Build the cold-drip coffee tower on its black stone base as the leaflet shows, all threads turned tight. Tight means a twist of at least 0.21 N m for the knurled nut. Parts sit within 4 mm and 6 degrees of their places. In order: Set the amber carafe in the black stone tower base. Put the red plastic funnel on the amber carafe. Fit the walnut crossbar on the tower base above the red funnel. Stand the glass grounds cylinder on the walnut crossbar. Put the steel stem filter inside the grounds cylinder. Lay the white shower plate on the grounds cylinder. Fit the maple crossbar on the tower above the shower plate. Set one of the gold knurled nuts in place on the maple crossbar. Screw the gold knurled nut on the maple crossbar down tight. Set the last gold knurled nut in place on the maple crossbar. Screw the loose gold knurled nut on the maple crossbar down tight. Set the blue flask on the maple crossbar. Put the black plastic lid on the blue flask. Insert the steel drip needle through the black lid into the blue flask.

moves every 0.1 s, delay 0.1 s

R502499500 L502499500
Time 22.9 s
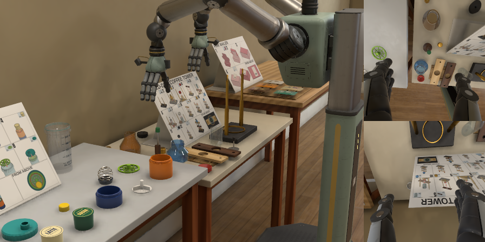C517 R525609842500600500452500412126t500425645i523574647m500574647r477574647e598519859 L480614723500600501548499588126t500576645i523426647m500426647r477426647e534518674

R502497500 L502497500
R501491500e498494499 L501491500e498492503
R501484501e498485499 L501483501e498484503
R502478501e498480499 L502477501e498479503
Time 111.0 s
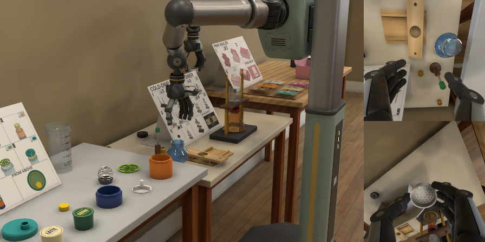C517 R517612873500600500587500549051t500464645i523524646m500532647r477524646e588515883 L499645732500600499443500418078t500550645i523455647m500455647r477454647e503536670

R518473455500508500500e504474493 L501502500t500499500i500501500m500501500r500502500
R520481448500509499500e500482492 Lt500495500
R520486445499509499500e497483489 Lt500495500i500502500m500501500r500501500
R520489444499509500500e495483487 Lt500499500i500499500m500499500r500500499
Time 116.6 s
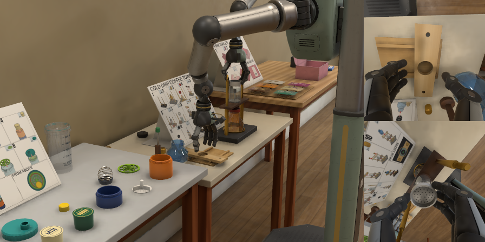C517 R563620806502600500599498515051t500463645i523524646m500532647r477524646e598516862 L524669727500600500442500418073t500547645i523456647m500456647r477456647e526549670

R502505500
R502504500
R501504500
R501505500
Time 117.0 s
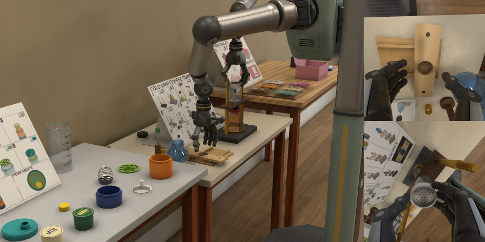C517 R563623806501600500599499515051t500463645i523524646m500532647r477524646e597517862 L524669727500600500442500418073t500547645i523456647m500456647r477456647e526549670

R502504500
hold
R502499501
hold
hold
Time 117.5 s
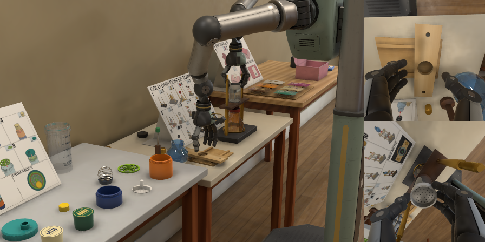C517 R563623806502600500599499515051t500463645i523524646m500532647r477524646e597518862 L524669727500600500442500418073t500547645i523456647m500456647r477456647e526549670

hold
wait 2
L505507496500499500500
L508516493500498500500
L506520494
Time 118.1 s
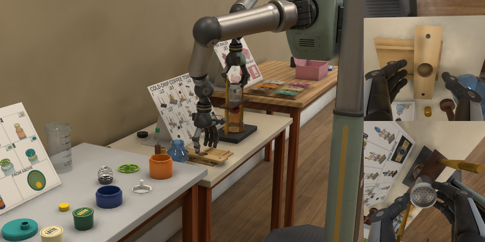C517 R563623806502600500599499515051t500463645i523524646m500532647r477524646e597518862 L525672725500600500444500417073t500547645i523456647m500456647r477456647e527551670

L503518499e503517500
L501510501e503513499
Le501504499
hold
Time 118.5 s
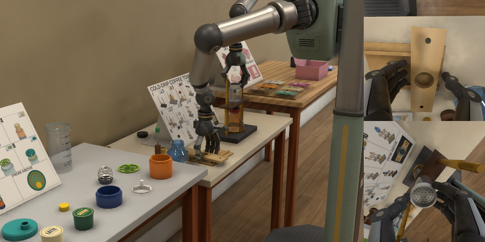C517 R563623806502600500599499515051t500463645i523524646m500532647r477524646e597518862 L526678725500600500444500417073t500547645i523456647m500456647r477456647e527555669

hold
Li500502500m500502500r500502500
L501499500501500500500t500496500i500505500m500505500r500505500
Lt500492500i500508500m500509500r500508500
Lt500489500i500511500m500511500r500511500
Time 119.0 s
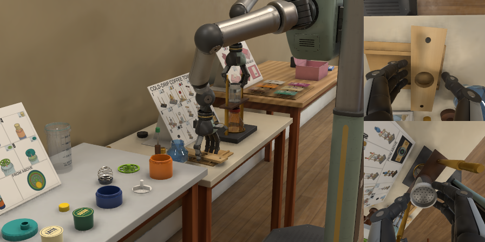C517 R563623806502600500599498515051t500463645i523524646m500532647r477524646e597518862 L526678725500600501444501417066t500544645i523460647m500460647r477459647e528555669

Lt500489500i500510500m500510500r500511500
Lt500495500i500505500m500505500r500505500
Lt500499500i500501500m500501500r500501500
Lt500492498i500503499m500503499r500503499
Lt500485497i500506499m500507499r500506499
Lt500480495i500509498m500509498r500509498
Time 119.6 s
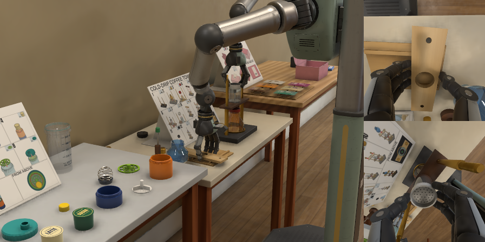C517 R563623806502600500599499515051t500463645i523524646m500532647r477524646e597518862 L526678725500600501444501417054t500538645i523466647m500466647r477466647e528555669

Lt500482496m500510498
Lt500481496i500511498m500511498r500511498
Rt500509499i500498500m500489497r500497499 L501497500t500482496
R502500500t500503500i500499500m500496499r500499500 L501485500
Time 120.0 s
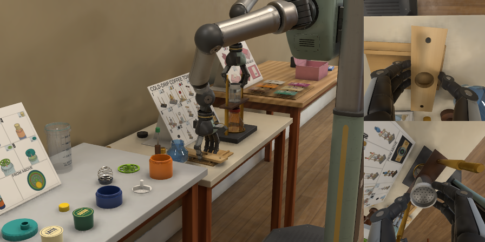C517 R563623806502600500599498515051t500463645i523524646m500532647r477524646e597518862 L526677724500600501444501417053t500537645i523466647m500466647r477466647e528555669

Rt500499500i500501500m500501500r500501500 L501470501
L502455501
Ri500501500m500501500r500501500 L502444501e504474486
R501499500t500499500i500502500m500501500r500501500 L504439504e503473490
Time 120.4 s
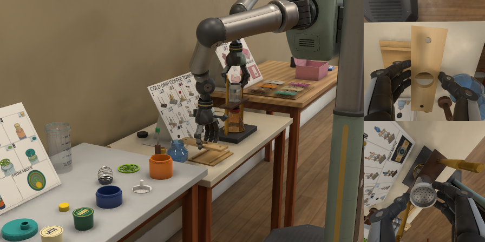C517 R563624806502600500599499515054t500461645i523525646m500533647r477525646e597518862 L526659725500600501444501417053t500537645i523466647m500466647r477466647e530546662

R501498501t500497500i500503500m500503500r500503500 L507440509499500500500e500475495
R501496501t500493500i500509500m500507500r500509500 L511442515
R501493501t500490500i500516501m500509500r500516501 L515443521
R502483500t500489500i500518501m500511500r500518501 L520447528e487465526
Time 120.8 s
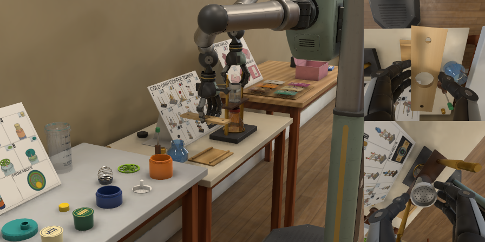C517 R563622806501600500599499515065t500456645i523532646m500539647r477532646e597517862 L530634731500600501444501417053t500537645i523466647m500466647r477466647e529536662

R502471501t500488500i500517500m500511500r500517500 L523452532499500500500e485455535
R503457506t500488500i500514500m500511500r500515500 L525455536499502500500e488451543
R507449513t500487500i500513500m500512500r500513500 L528460538499507500500e491456546
R512453525i500510500m500510500r500510500e533467514 L530463540499520500500e497455551
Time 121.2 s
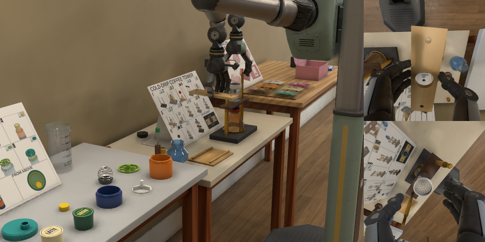C517 R564605809501600500599499515091t500443645i523551647m500552647r477552647e604506865 L541614746499600500440500420053t500537645i523466647m500466647r477466647e524516680

R518464537t500494500e541469518 L531467543500532499500e501459553
R522478547t500499500e545483525 L531470545499538499500e503468554
R524488554t500501500i500502500e547496530 L532472547499540499500e506474555
R525495556t500502500e547504529 L533475547500540499500e510477554
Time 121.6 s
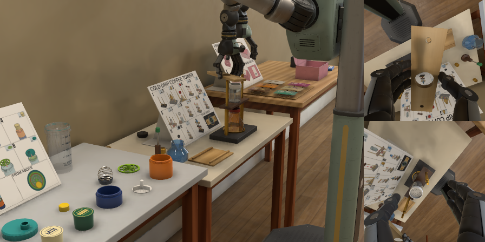C517 R573594828501600500599499515101t500439645i523557647m500558647r477557647e624498875 L554601765500600499407500463053t500537645i523466647m500466647r477466647e526501704

R526496556e548506526 L534478548500541499500e514479555
R526496555e549500518 L534484548500542500500e517484557
R525496554e547499513 L533491546500541500500e519490555
R524497554501500501500e545506513 L528504538500534499500e516499549
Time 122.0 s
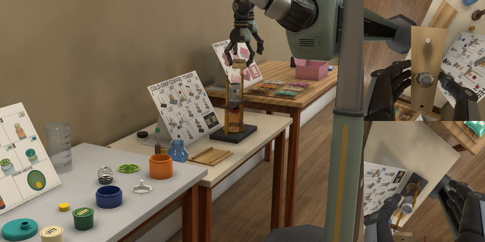C517 R584592853501600499599499515100t500441645i523558647m500558647r477557647e647499885 L569594786499600499403500526053t500537645i523466647m500466647r477466647e534493729

R524499553e541513512 L521517528500525499500e511507540
R523501553e537516510 L511524515500515500500
R523504553e533517508 L503522505501506500500
R522509549e527519507 L501513499
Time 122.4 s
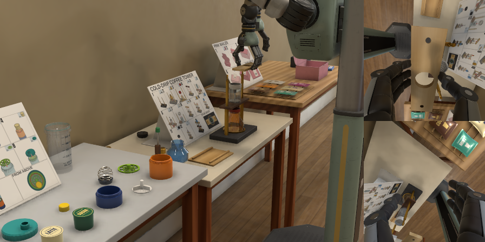C517 R594593878500600499599500515100t500441645i523558647m500558647r477557647e665506889 L575603795500600498413501549053t500537645i523466647m500466647r477466647e537497742

R519515541e520516505 L500503497501500500500
R513518527e510513504
R507518512e502513504
R502511503
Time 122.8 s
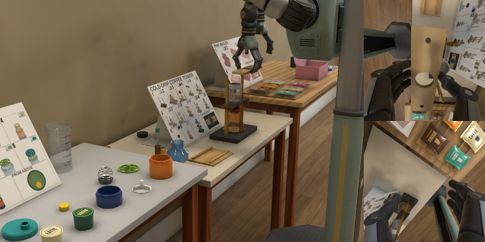C517 R600601891500600499599500515100t500441645i523558647m500558647r477557647e671513891 L575604795500600499413500549053t500537645i523466647m500466647r477466647e536498742

hold
hold
hold
hold
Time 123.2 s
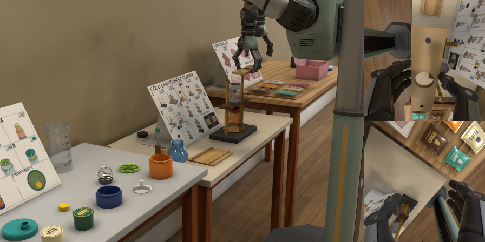C517 R600602891500600500599500515100t500441645i523558647m500558647r477557647e671514892 L575604795500600499413500549053t500537645i523466647m500466647r477466647e536498742

hold
R500499498
R499499497 L500500498
hold
hold
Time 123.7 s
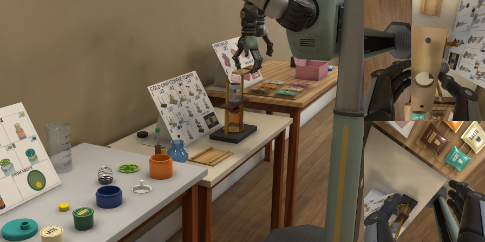C517 R600602891500600500599500515100t500441645i523558647m500558647r477557647e671513892 L575604795500600499413500549053t500537645i523466647m500466647r477466647e536498742

hold
hold
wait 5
L492499504
L483500509500500499500
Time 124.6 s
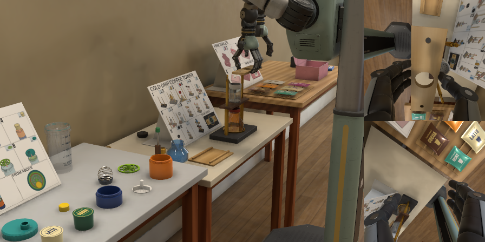C517 R600602891500600500599500515100t500441645i523558647m500558647r477557647e671513892 L574604795500600499413500549053t500537645i523466647m500466647r477466647e536498742

L478500513500500498500
L477500514
L481499512501500499500
L486500508
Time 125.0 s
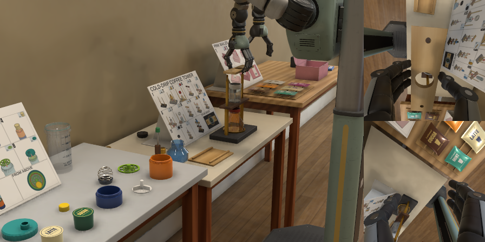C517 R600602891500600500599500515100t500441645i523558647m500558647r477557647e671513892 L564604802502600499413502549053t500537645i523466647m500466647r477466647e535500741

L493501504
L499502500
hold
hold
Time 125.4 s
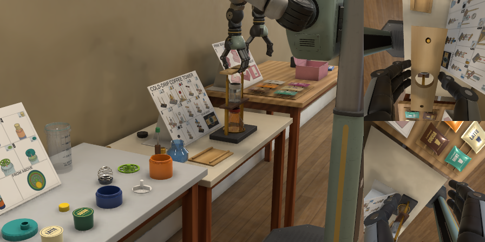C517 R600602891500600500599500515100t500441645i523558647m500558647r477557647e671514892 L562605803502600499413502549053t500537645i523466647m500466647r477466647e534501741

hold
L500500499
L500502499500500499500
L501504499
L500505499
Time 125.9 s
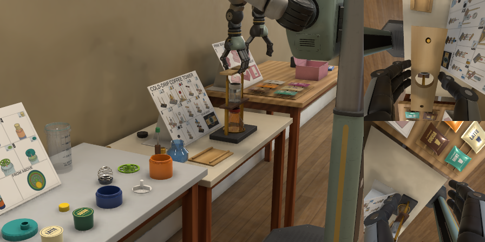C517 R600602891500600500599500515100t500441645i523558647m500558647r477557647e671514892 L562607803503600499413503549053t500537645i523466647m500466647r477466647e534502741

L500505499
L501504499
L501504498
L501504498
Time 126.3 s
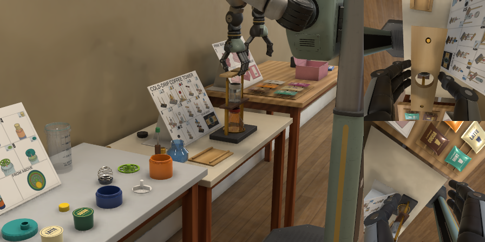C517 R600602891500600500599500515100t500441645i523558647m500558647r477557647e671514892 L562609803503600499413503549053t500537645i523466647m500466647r477466647e534503742

L501504498
L501504499
L501504499
L500504499
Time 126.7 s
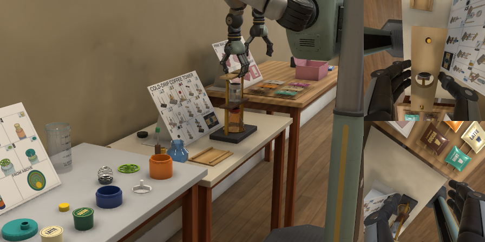C517 R600602891500600500599500515100t500441645i523558647m500558647r477557647e671514892 L563611803503600499413503549053t500537645i523466647m500466647r477466647e533505743

L500504498
L501504498
L501503498
hold
